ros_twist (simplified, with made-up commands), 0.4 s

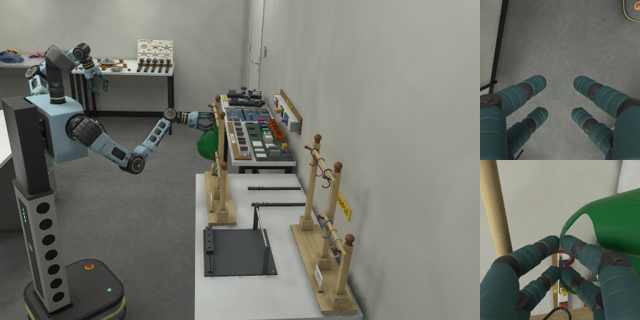R 693 -290 363, 80 -57 -17, -14 10 -99, 0, tips 18 -7 132, 19 7 132, -19 8 132, -19 -6 133. L 373 270 453, 34 -8 -94, -92 21 -34, 25, tips 18 21 131, 19 -21 131, -19 -21 131, -19 20 131. Base. Camera -550 -1792 1060, 63 66 -42, 74 -67 5

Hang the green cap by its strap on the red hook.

right_twist: {linear: {x: -0.001, y: -0.002, z: -0.017}, angular: {x: 0.00, y: 0.00, z: 0.00}}
right_gripper: {position: 0.000}
right_thumb: {thumb_x: 0.000, thumb_y: 0.000, thumb_z: 0.000}
right_index: {index_x: 0.000, index_y: 0.000, index_z: 0.000}
right_middle: {middle_x: 0.000, middle_y: 0.000, middle_z: 0.000}
right_ring: {ring_x: 0.000, ring_y: 0.000, ring_z: 0.000}
left_twist: {linear: {x: 0.000, y: 0.000, z: 0.000}, angular: {x: 0.00, y: 0.00, z: 0.00}}
left_gripper: {position: 0.026}
left_thumb: {thumb_x: 0.000, thumb_y: 0.000, thumb_z: 0.000}
left_index: {index_x: 0.000, index_y: 0.000, index_z: 0.000}
left_middle: {middle_x: 0.000, middle_y: 0.000, middle_z: 0.000}
left_ring: {ring_x: 0.000, ring_y: 0.000, ring_z: 0.000}
cmd_vel: {linear: {x: 0.000, y: 0.000}, angular: {z: 0.000}}
